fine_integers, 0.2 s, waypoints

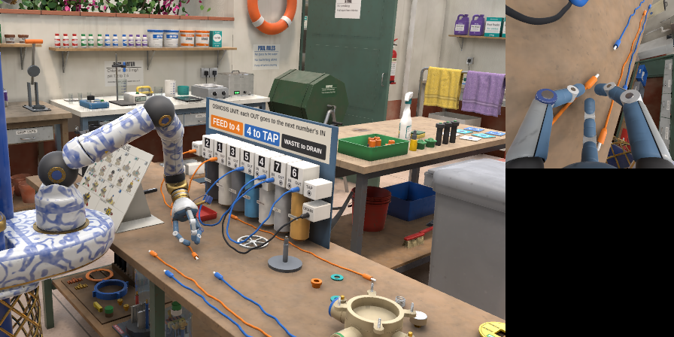R 429 -148 45, -18 -75 -64, -92 -11 38, 18, tips 0 -17 146, 14 9 147, -15 8 146. Base. Camera -475 -1553 741, 61 75 -26, 78 -62 4
42906,-14770,4472,18434,-13813,4284,1794,0,-1713,14636,1438,881,14678,-1473,831,14642,0,0,0

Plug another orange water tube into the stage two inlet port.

42221,-15891,2888,18163,-14025,4188,1783,0,-1721,14636,1445,890,14675,-1433,874,14646,-1,1,-3
